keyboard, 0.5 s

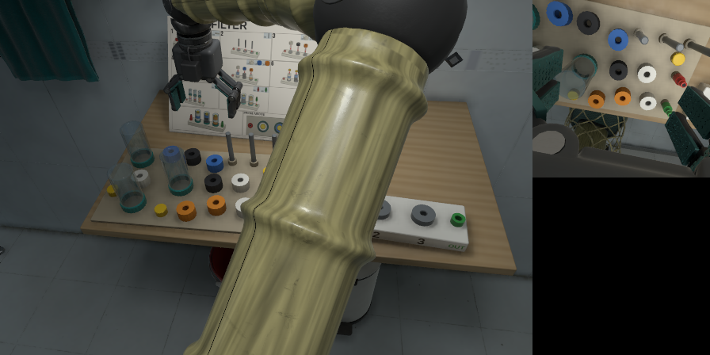R -157 517 716, -2 100 -1, 97 2 -25, 112. Base. Camera 722, -4 72 70, 100 6 0

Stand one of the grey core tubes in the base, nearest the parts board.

> d30 f35 w31 q1 l1
